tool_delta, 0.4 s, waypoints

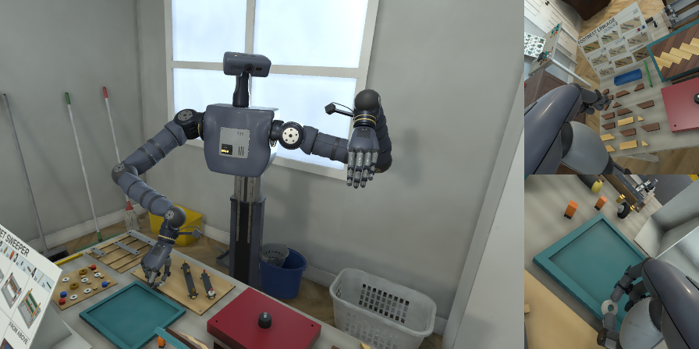R -295 669 849, 0 100 -1, -39 -1 -92, 7, tips 17 31 107, 18 61 108, 6 45 64, -10 43 57, -22 42 52. L 264 248 811, 0 100 0, 27 0 96, 96, tips 15 12 123, 21 -106 124, 4 -106 125, -13 -107 122, -28 -104 102. Base. Camera 718, 2 30 95, 100 -6 0

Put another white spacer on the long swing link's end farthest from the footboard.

R582463502500500500493t500504498i501497499m500500501r500500500l500500500 L500500500 B500500500
